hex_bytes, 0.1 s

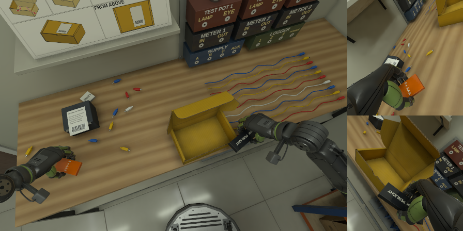R 264 633 217, 1 100 0, -64 1 77, 37, tips 15 19 124, 21 70 125, 4 71 125, -13 71 121, -27 68 109. L -389 639 112, 0 100 -1, -28 -1 -96, 42, tips 15 -14 124, 22 -71 126, 4 -71 125, -13 -70 122, -28 -90 109. Base. Camera 1539, -1 90 43, 100 1 0

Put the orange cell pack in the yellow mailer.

90F8618017ED8078A2C5F8008008008008008008008008008008008008008008007FC800803800800800B6F800800800800800800800800800800800800800800800800800800
